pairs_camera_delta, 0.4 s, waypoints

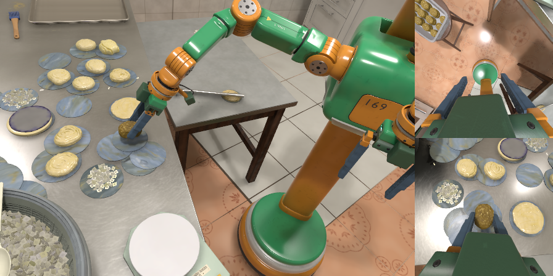R -198 -28 755, -61 61 51, -17 -73 66, 40. L 311 86 562, -12 67 73, -88 -41 23, 80. Camera 1394, 12 -67 -73

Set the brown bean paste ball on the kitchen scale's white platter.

R: position x=+9 y=+7 z=-17 rotation rx=+0.1 ry=-1.7 rz=-1.2 grip=-1 | L: position x=+0 y=+0 z=+0 rotation rx=+0.0 ry=-0.1 rz=+0.1
